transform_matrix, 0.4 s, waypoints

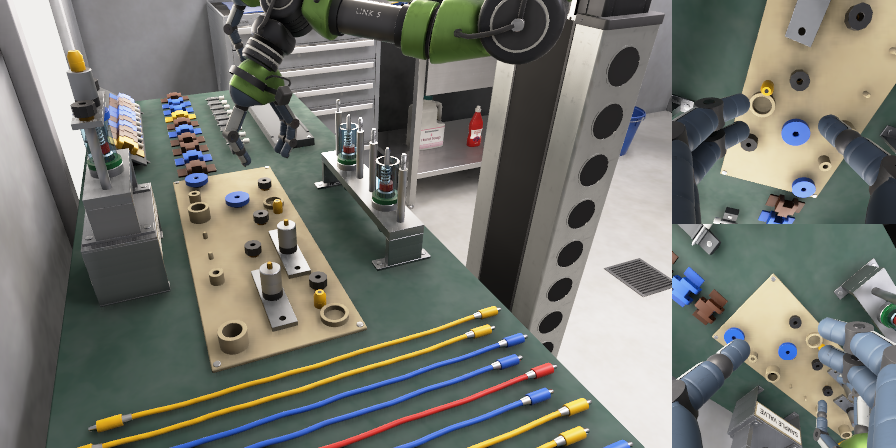R 390 -253 251, -1 1 -100, -78 62 1, 52, tips 0 -35 145, 12 34 147, -12 34 146. L 441 -62 134, -1 1 -100, 97 25 0, 52, tips 0 35 146, 12 -34 147, -12 -34 147. Base. Camera 605 718 478, -30 -79 -53, -93 36 -2
right matrix: -0.624 -0.782 -0.005 0.390 -0.782 0.624 0.011 -0.253 -0.005 0.011 -1.000 0.251; gripper: 0.052; thumb: 0.000 -0.035 0.145; index: 0.012 0.034 0.147; middle: -0.012 0.034 0.146
left matrix: -0.248 0.969 -0.007 0.441 0.969 0.248 0.006 -0.062 0.008 -0.005 -1.000 0.134; gripper: 0.052; thumb: 0.000 0.035 0.146; index: 0.012 -0.034 0.147; middle: -0.012 -0.034 0.147
base: 0.000 0.000 0.000

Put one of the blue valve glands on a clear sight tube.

right matrix: -0.650 -0.760 -0.001 0.431 -0.760 0.650 0.000 -0.311 0.001 0.001 -1.000 0.246; middle: -0.012 0.034 0.147
left matrix: -0.247 0.969 -0.001 0.485 0.969 0.247 0.000 -0.135 0.001 -0.001 -1.000 0.052; thumb: 0.000 0.036 0.146
